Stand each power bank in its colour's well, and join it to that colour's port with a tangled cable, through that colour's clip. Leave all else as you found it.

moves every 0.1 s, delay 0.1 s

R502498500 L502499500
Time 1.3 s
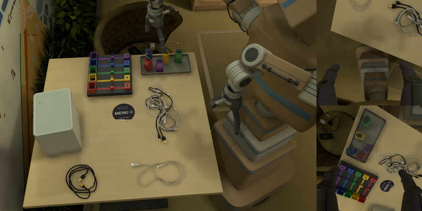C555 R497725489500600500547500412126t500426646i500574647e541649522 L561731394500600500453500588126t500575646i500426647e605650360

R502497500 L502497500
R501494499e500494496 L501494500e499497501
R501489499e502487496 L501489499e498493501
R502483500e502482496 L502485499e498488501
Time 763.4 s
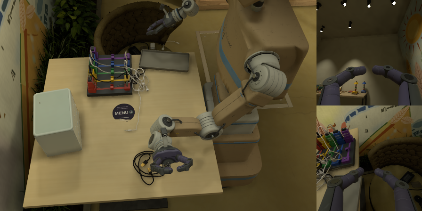C555 R490757539417555493508524597022t500480646i500519647e557714606 L511695326516433427402495483011t500514630i500487630e550752396

L501482499
L501491499
hold
L502499500
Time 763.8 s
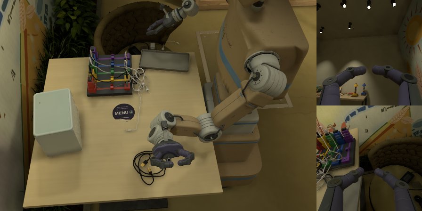C555 R490757539417555493508524597022t500480646i500519647e557714606 L511684326516433427402495483011t500514630i500487630e549750393

L502499500
L501499500
L495498500501502496500
L487497499502505492500
L477496499502508486500
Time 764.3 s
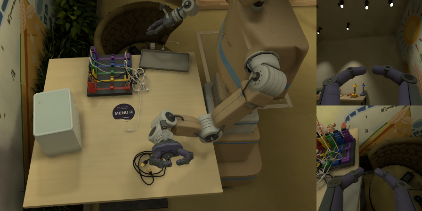C555 R490757539417555493508524597022t500480646i500519647e557714606 L509684326512433427401499485011t500514630i500487630e550751393

L469496501503511480500
L463498504503514476500e516505483
L461500508503515475500e515504482
L460503513502515473500
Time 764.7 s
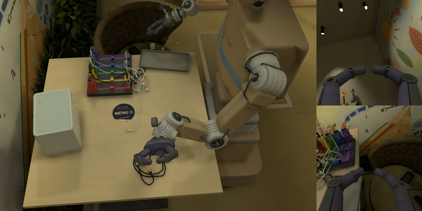C555 R490757539417555493508524597022t500480646i500519647e557715606 L496683327484436425403524500011t500514630i500487630e555753387

L462507517500515473500
L465510521499516474500
L467513525499517474500
L471515529498518474500
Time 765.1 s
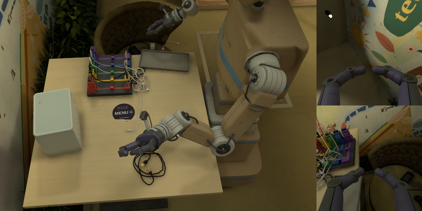C555 R490757539417555493508524597022t500480646i500519647e557714606 L476687336441453435426564521011t500514630i500487630e560754381

L475517531498518475500
L479520534497518476500
L483523534496518476500
L487529528496516475500e515484463
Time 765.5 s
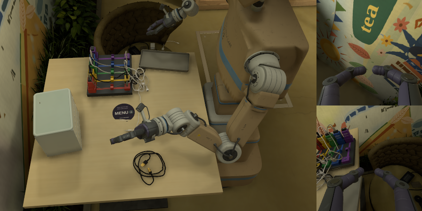C555 R490757539417555493508524597022t500480646i500519647e557714606 L464697351413477456461586532011t500514630i500487630e565753373

L491535519496513473500
L495541509496510472500
L499546502495509471500e506473466
R501499500 L503547500495509472500e499465465
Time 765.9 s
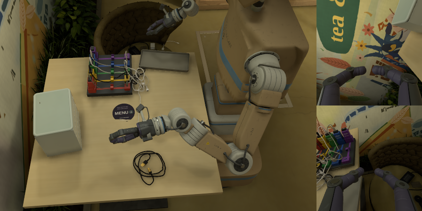C555 R490757539417555493508524597022t500480646i500519647e557714606 L460714359404511473503596528011t500514630i500487630e570746359

Re500502499 L507546498495508472500e489463472
L512544498496509472500
L516544499496511471500e479470487
L520542500496512471500e483464484
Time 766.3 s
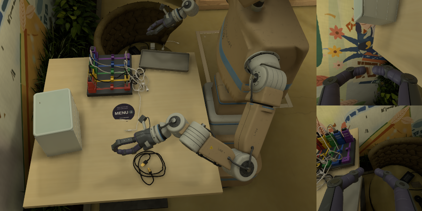C555 R490757539417555493508524597022t500480646i500519647e557714606 L464734359413545482543589516011t500514630i500487630e568732347

L522540499496513471500e486461484
Re501502499 L523538496496513471500e486465489
L522535495496513472500e485467494
L523532494496514473500e484465495
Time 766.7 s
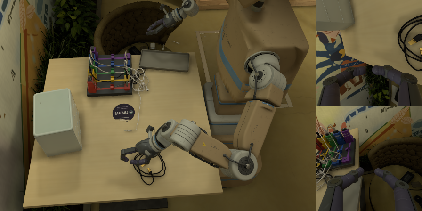C555 R490757539417555493508524597022t500480646i500519647e557714606 L474753358436577492577564498011t500514630i500487630e562718341

L524530493497514473500e482464498
L526526493498515473500e479465503
L527522493498516474500e477467507
L526517493499515476500e476471511
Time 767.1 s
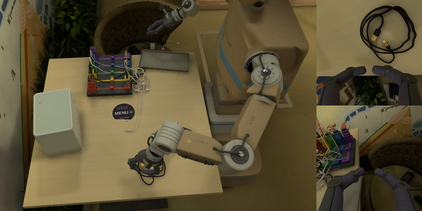C555 R490757539417555493508524597022t500480646i500519647e557714606 L485767355470595497593529477011t500514630i500487630e556702340

L524512494500513479500e476476513
L519507496501510484500e479482513
L513503497501506489500e485489511
L508501498500503494500
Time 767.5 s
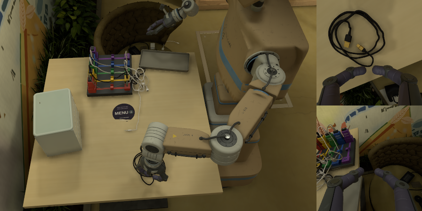C555 R490757539417555493508524597022t500480646i500519647e558715606 L494772352496600500592503460011t500514630i500487630e548692344

hold
hold
hold
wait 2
L501498502
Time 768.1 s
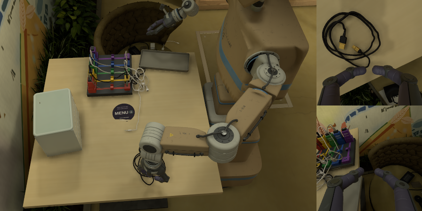C555 R490757539417555493508524597022t500480646i500519647e558715606 L495772351500600500591500459011t500514630i500487630e546691346

hold
hold
L501503500500502500500
L501509499500503500500
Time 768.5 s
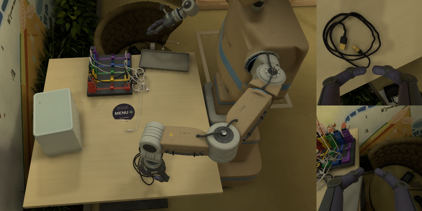C555 R490757539417555493508524597022t500480646i500519647e558715606 L495773352500600500591500459011t500514630i500487630e546691346

L500514498500504500500e496501503
L500516498500504500500e495499504
L501514499e496501503
L501510500e497503502
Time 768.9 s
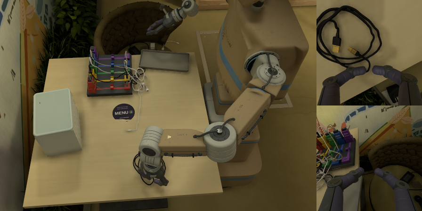C555 R490757539417555493508524597022t500480646i500519647e558715606 L495779351500600500589500454011t500514630i500487630e545691347

L501507500e498503502
L501504500
hold
hold
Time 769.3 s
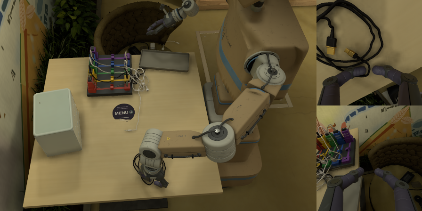C555 R490757539417555493508524597022t500480646i500519647e557714606 L495782351500600500589500454011t500514630i500487630e544692347

Lt500495500i500505500
hold
Li500505500
Lt500496500i500505500
Li500505500
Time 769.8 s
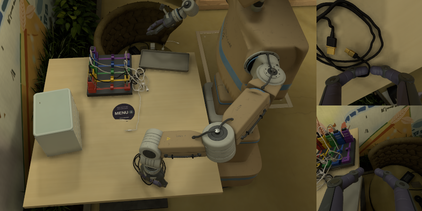C555 R490757539417555493508524597022t500480646i500519647e557714606 L495783351500600500589500454002t500509630i500491631e544692347

Lt500496500i500505500
Lt500495499i500506499
Lt500499499i500502499
Lt500490492i500516489
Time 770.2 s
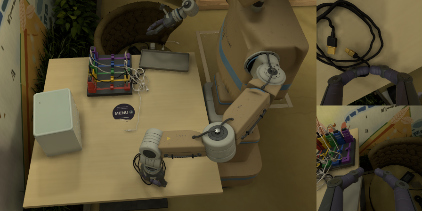C555 R490757539417555493508524597022t500480646i500519647e557714606 L495782351500600500589500454000t500507632i500493632e544692347

Lt500482484i500528476
Lt500476478i500534465
Li500534467
Lt500477479
